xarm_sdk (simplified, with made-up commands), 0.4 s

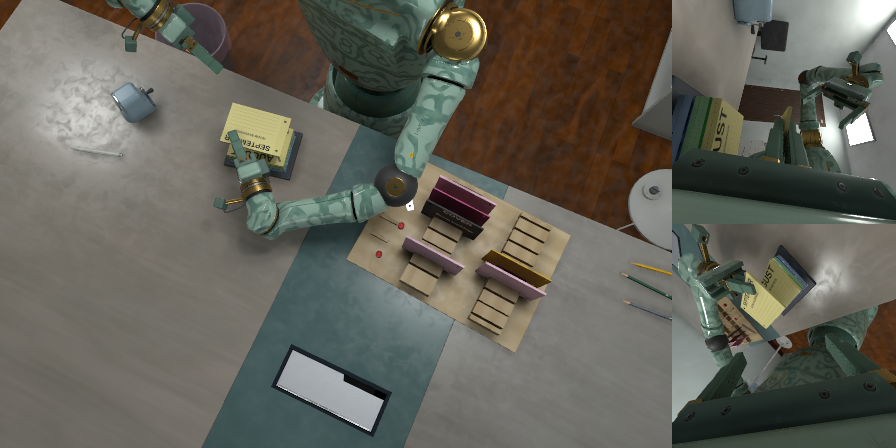R 415 -189 986, -12 62 -77, -28 -77 -57, 110. L 500 -79 879, -51 -86 5, -7 10 99, 5. Base. Camera 765 429 1991, -20 -17 -96, -59 81 -2
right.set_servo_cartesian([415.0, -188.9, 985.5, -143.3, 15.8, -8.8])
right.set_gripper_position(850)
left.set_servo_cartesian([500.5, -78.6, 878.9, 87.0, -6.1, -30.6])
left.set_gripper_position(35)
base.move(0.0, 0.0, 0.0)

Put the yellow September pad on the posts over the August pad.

right.set_servo_cartesian([414.9, -188.8, 985.5, -143.3, 15.8, -8.8])
left.set_servo_cartesian([499.0, -79.9, 872.6, 87.4, -6.7, -30.7])
left.set_gripper_position(3)
